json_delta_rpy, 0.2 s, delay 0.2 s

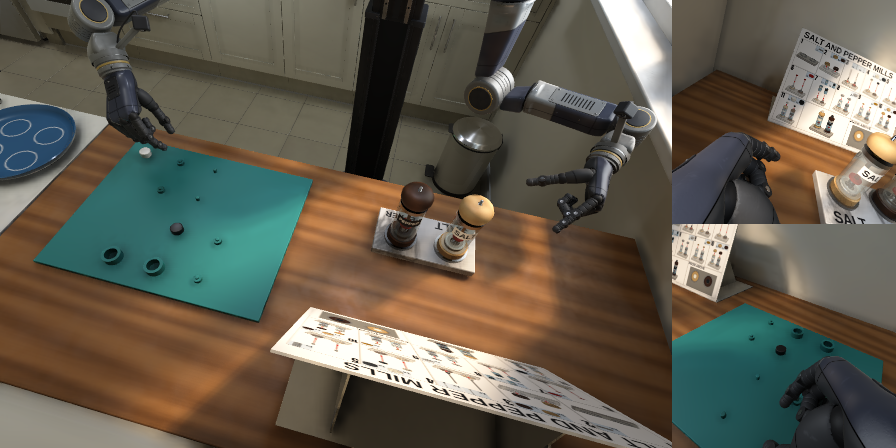R 451 -402 945, -11 47 -88, 98 22 0, 22, tips 15 21 125, 15 73 125, 7 43 75, -10 40 66, -21 39 60. L 403 390 951, 30 -81 -50, -94 -34 0, 72, tips 15 12 123, 15 -106 124, 6 -44 74, -10 -40 66, -22 -39 59. Base. Camera 928 48 1463, -57 -8 -82, -24 97 7

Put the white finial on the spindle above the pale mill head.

{"right": {"position": {"x": -3.5, "y": -27.2, "z": -17.4}}, "left": {"position": {"x": 0.0, "y": -0.3, "z": 0.2}}}
